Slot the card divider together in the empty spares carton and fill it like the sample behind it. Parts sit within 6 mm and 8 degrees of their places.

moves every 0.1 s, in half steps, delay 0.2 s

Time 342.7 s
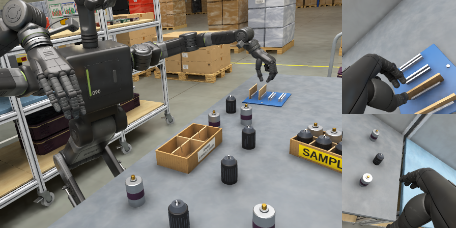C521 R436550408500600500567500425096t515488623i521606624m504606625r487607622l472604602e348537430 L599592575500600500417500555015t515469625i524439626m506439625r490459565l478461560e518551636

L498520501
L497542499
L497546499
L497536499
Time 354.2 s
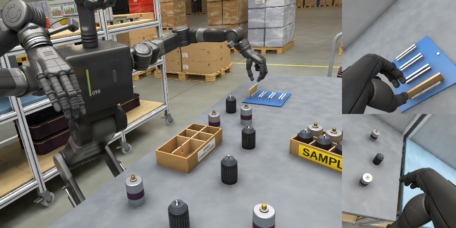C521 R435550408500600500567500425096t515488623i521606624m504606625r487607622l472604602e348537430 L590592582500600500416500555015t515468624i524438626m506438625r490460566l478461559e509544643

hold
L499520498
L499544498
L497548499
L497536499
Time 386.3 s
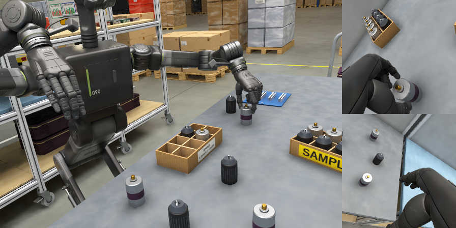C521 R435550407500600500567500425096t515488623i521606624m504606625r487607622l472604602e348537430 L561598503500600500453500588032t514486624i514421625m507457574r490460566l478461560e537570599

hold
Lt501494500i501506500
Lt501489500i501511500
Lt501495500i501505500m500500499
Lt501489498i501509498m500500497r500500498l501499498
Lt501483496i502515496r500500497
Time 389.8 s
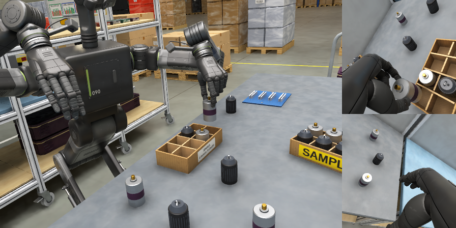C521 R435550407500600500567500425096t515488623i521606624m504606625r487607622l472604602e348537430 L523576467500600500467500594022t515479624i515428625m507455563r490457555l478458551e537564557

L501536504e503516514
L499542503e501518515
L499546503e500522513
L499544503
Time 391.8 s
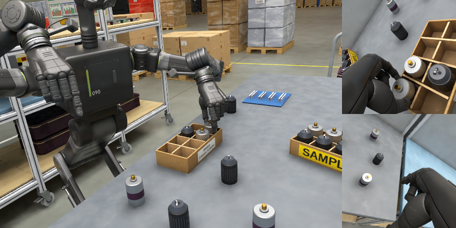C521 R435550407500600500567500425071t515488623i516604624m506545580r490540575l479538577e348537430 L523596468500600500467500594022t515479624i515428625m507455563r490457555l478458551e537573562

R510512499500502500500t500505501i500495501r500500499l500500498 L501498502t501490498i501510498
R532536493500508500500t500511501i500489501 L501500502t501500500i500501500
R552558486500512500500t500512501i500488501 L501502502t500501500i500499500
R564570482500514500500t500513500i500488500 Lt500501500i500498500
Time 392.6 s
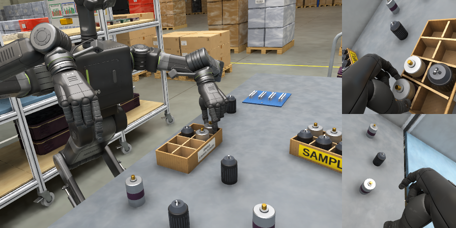C521 R451569402500600501557501418041t515507624i515584625m506543575r490540566l478539560e362541426 L523597468500600500467500594027t515482624i515426625m507455563r490457555l478458551e536573562

R558562484499514498500t500499500i500499500e561510494 L499476503i500497500m500500506r500502507l501502506
R549548487498512501500t500510499i500489499m500500499r500500499l500500499e552510497 L499448503m500500506r500500504l500501503
R533530493t500501500i500499500m500499500r500499500l500501500e535510498 L505426513m500501505r500500504l500500503
R514514497499502498500t500505500i500497500 L513416531500502500500l500500502
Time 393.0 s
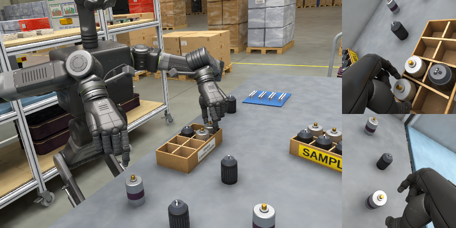C521 R465583398500600500549501413035t515512624i515579625m506544574r490541566l479539560e375544424 L523593468500600500467500594033t515486624i515421625m507456569r490459561l478460556e537571561

Rt500497500i500506500m500500501r500500501l500500501 L523430553500506500500r500500502
L534452573500510500500m500500501r500500502
L541472587500512500500r500501501l501500501
L543480589500512500500r500501501
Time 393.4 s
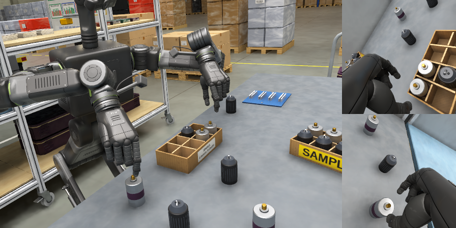C521 R468587397500600500547500412029t515516624i515577625m506543575r490540566l479539560e376545424 L527578476500600500470500595033t515486624i515421625m507457573r490459564l478460558e539565569

L542482585500510500500
L537482576500510500500l500501501
L525486555
L509492525
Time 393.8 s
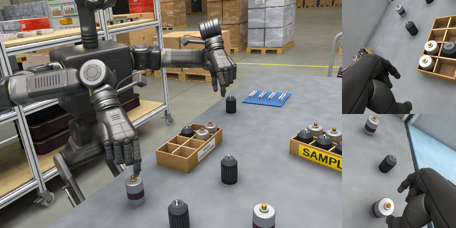C521 R468586397500600500547500412032t515514624i515580625m506544575r490540567l479539560e376545424 L536574494500600499477501597033t515486624i515421625m507457574r490460566l479460559e539564587

L499498504
hold
hold
hold
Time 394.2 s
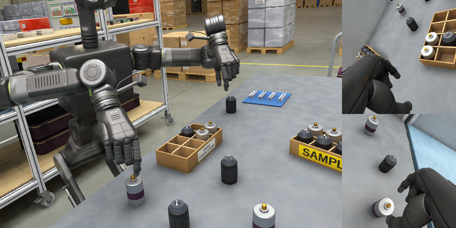C521 R468586397500600500547500412032t515514624i515580625m506544575r490540567l479539560e376545424 L539573499500600500479500598033t515486624i515421625m507457574r490460566l479461560e539564590

hold
R497496503 L496496501
hold
hold
hold
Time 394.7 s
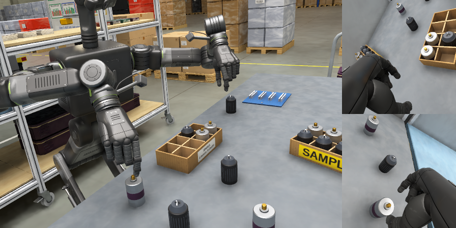C521 R468586398500600500547500412032t515514624i515580625m506544575r490540567l479539560e376545424 L538573499500600500479500598033t515486624i515421625m507457574r490460566l479461560e539564590

R499514503
R499530503 L498498501
R498540501
R500538500
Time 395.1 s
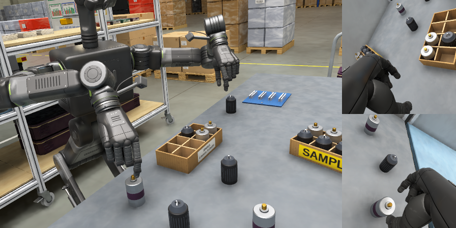C521 R468589398500600500547500412032t515514624i515580625m506544575r490540567l479539560e376545424 L538573499500600500479500598033t515486624i515421625m507457574r490460566l479461560e539564590

R498534501
R498522501
R498510501
hold
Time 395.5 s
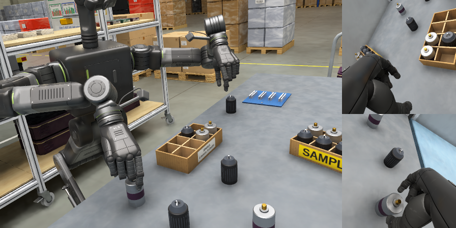C521 R468597398500600500547500412032t515514624i515580625m506544575r490540567l479539560e376549424 L538573499500600500479500598033t515486624i515421625m507457574r490460566l479461560e539564590

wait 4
R498498501
hold
hold
Rt500506500i500495500
Rt500511500i500489500
R498498501t500504500i500498500m500500499r500500499l500500499
Rt500508499i500493499m500500497r500500498l500500498
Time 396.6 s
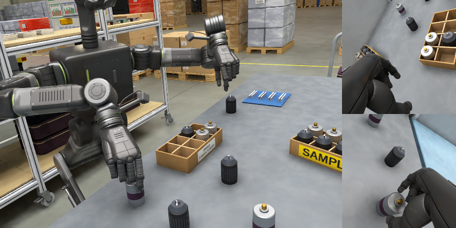C521 R468598398500600500547500412031t515515624i515579625m506544575r490540567l479539560e376550424 L538573499500600500479500598033t515486624i515421625m507457574r490460566l479461560e539564590

Rt501515497i501487498r500500497l501500497
Rt501519496i502483497m500500497r500500497
R498482501m500500497r500500497l501501497
R498454501t501521495i502482495m500500497r500500497
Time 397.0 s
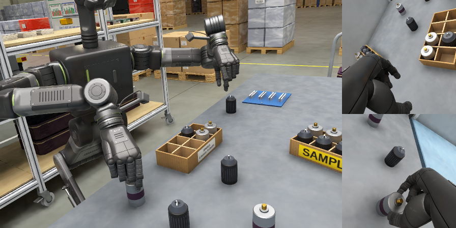C521 R468598398500600500547500412022t515521624i515572625m506544572r490540564l479539557e376550424 L538573499500600500479500598033t515486624i515421625m507457574r490460566l479461560e539564590

R501422502t502521495i502481495m500500497r500500497l500500498
R502400506m500500497r500500497l500500498
R513402519500502500500
R533420541500504500500m500500497r500501497l500501498
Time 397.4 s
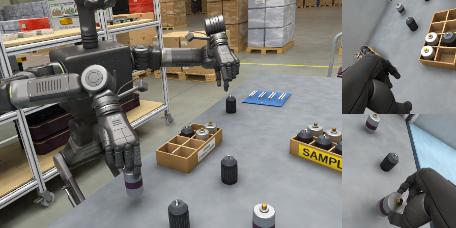C521 R468587398500600500547500412021t515522624i515572625m506544568r491540560l479540555e376546424 L538573499500600500479500598033t515486624i515421625m507457574r490460566l479461560e539564590

R553452562501508502500
R563482573500510500500m500500497r499501498l500501498
R567500578500510500500
R565504579500508500500
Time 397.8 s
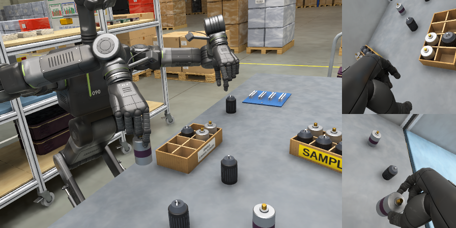C521 R477573407500600500543500410021t515522624i515572625m506544565r491541557l479541552e385538426 L538573499500600500479500598033t515486624i515421625m507457574r490460566l479461560e539564590

R565504577500508500500m500501499r500502499
R561504572500508500500
R552502565500508500500
R542500553500506500500
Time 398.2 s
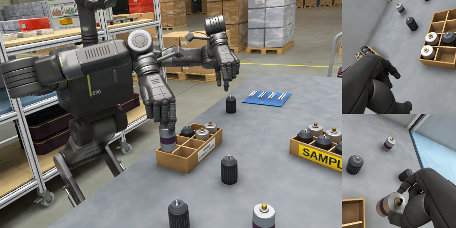C521 R493575426500600500536500407021t515522624i515572625m506545563r490542556l478541551e406536432 L538573499500600500479500598033t515486624i515421625m507457574r490460566l479461560e539564590

R527500535499504498500
R510498516
R499496503
hold
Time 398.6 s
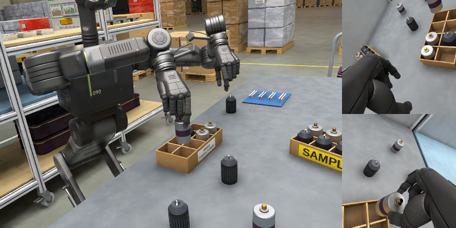C521 R500576434500600500533500406021t515522624i515572625m506545563r490543556l478541551e415535437 L539573499500600500479500598033t515486624i515421625m507457574r490460566l479461560e539564590

R497496499500500500500
hold
hold
R494506502
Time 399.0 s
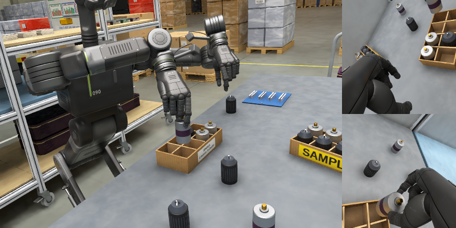C521 R500576434500600500533500406021t515522624i515572625m506545563r490543556l478541551e415535437 L538573499500600500479500598033t515486624i515421625m507457574r490460566l479461560e539564590

R494516502
R496528499
R496536499
R496544501
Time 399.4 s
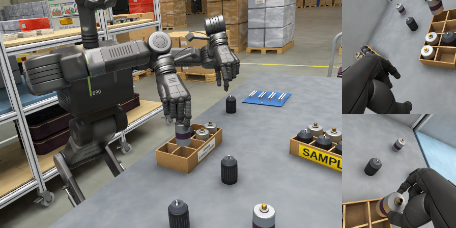C521 R500579434500600500533500406021t515522624i515572625m506545563r490543556l478541551e415536436 L538573499500600500479500598033t515486624i515421625m507457574r490460566l479461560e539564590

R496544501
R498544501
R497538499
R496530501
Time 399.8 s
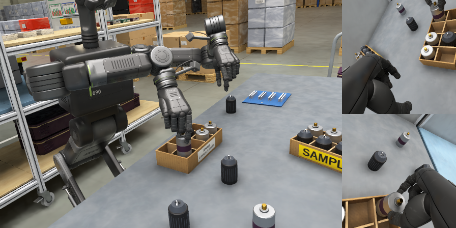C521 R500589434500600500533500406021t515522624i515572625m506545563r490543556l478541551e415541435 L538573499500600500479500598033t515486624i515421625m507457574r490460566l479461560e539564590

R496520501
R496508501
hold
hold
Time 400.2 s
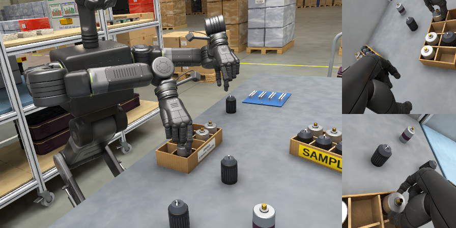C521 R500596434500600500533500406021t515522624i515572625m506545563r490543556l478541551e415545434 L538573499500600500479500598033t515486624i515421625m507457574r490460566l479461560e539564590

R498500501t501516497i501485497
R497502499t500505499i500495499
Rt500499500i500501500
Rt500499500i501501500
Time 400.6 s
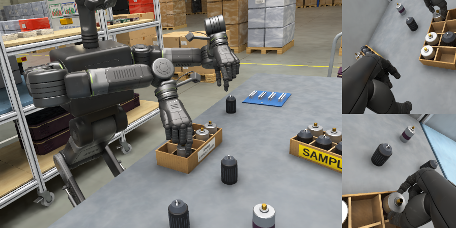C521 R500597434500600500533500406022t515521624i515572625m506545563r490543556l478541551e415545434 L538573499500600500479500598033t515486624i515421625m507457574r490460566l479461560e539564590

Rt500499500i500502500
R498498501t500498500i500502500
R498496501t500495500i500505500m500500502r500499501l500499501
R496488501t500495500i500504500m500499506r500497503l500499504
R496460501r500498506l500499503
R498434501t500499500m500500506l501499506
